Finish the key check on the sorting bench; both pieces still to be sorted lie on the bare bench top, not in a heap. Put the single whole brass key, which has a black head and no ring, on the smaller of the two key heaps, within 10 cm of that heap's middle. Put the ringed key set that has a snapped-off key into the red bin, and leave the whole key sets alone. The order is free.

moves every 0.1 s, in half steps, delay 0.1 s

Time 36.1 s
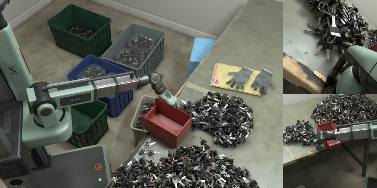C549 R521886553496600493584500446010t517530606i518564607m507545563r490543556e475830558

hold
R500502502
R500498502
R498494502
R496486503
R495476505t501504498i501495498
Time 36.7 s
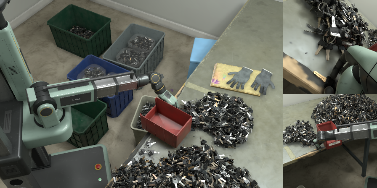C549 R521885553496600493584500446010t517530607i518563607m507545563r490543556e475830558

R493468507t500502499i500497499
R492456511m500499501r500500501
R488446516r500499501
R488434516499500496500t500503498i501496499r500499501
R492422513496500488500
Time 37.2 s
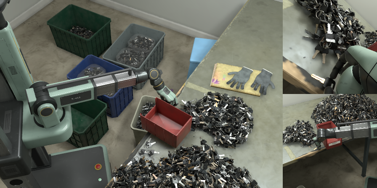C549 R519878555496600493584500446009t518530607i518563607m507544564r490543557e474824560

R505408505495500479500
R520396499493498471500
R544396485494498464500t500504499i500495498m500500501
R569400473498496462500t500504498
R591414461500496462500t500505498i501494497m500501499r500501499
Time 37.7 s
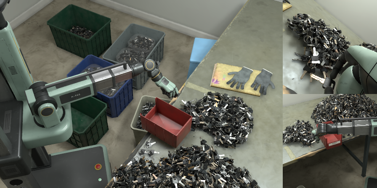C549 R523859555513599490583484447009t518530607i518563608m507544565r490542557e469813561

R606430453503494465500t500506497i501493496
R617448449503494469500t500507497i501492496
R623462446504494473500t500508496
R627474443507494479500
R629486443507494483500m500500499
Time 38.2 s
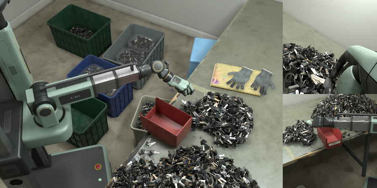C549 R546846546534594493580467449009t517530607i518563608m507545563r490543556e479808553

R631496445508494489500
R633506444509496493500
R633516446510496498500
R630524449511498504500
R618530455509498509500
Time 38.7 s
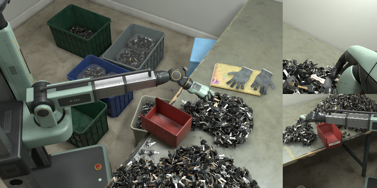C549 R572847536539592500580466450009t517530607i518563608m507545562r490543556e501809543

R604534463508500513500t500507497
R585536472506500515500t500504498i501495498
R566536481506502515500t500503498m500500501
R543526487504500512500m500499502r500499501
hold
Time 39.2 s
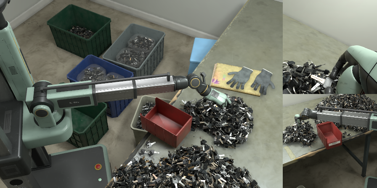C549 R590854530531595505582476449009t517530607i518563608m507545563r490543556e524812535

hold
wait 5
R500498502
hold
hold
hold
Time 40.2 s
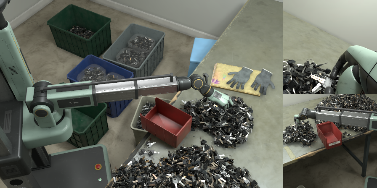C549 R592855530529596505583478449009t517530607i518563608m507544564r490542557e528812535

R504502497499502508500
R509506494500502514500
R515510494500504522500
R519516491498504529500
R521524491497504533500
R522532488497502533500
